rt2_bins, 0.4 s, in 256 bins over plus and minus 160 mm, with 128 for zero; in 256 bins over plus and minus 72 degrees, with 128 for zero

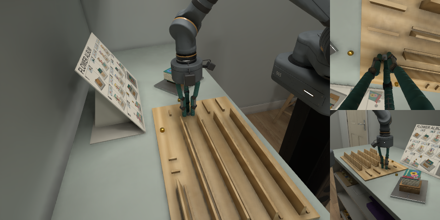R 459 -70 22, 0 0 -100, -80 60 0, 19. Camera 606 514 461, -9 -81 -58, -98 17 -9

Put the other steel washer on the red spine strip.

0 128 128 132 128 128 128 255
